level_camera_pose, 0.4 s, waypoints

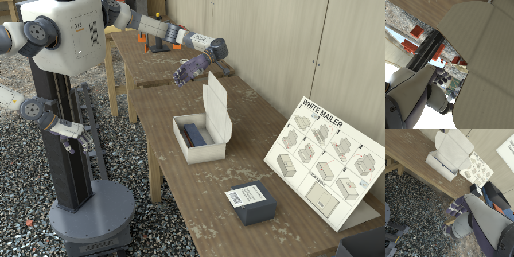R -400 740 1076, 10 99 2, 96 -10 24, 32, tips 15 23 124, 20 70 126, 4 70 126, -12 71 121, -28 73 109. L -21 617 1409, -38 5 -92, 72 -60 -34, 67, tips 15 -6 124, 21 -87 125, 5 -88 126, -12 -88 122, -27 -90 109. Base. Camera 883, 0 52 86, 100 -1 0
R400685519510599502596490524032t500500500i500500500m500500500r500500500l500500500 L495654602462505408572440466067t500500500i500500500m500500500r500500500l500500500 B500500500

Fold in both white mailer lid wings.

Rt499501500m500501500r500499500 L495654602462505408572440466066r500499500 B548451627
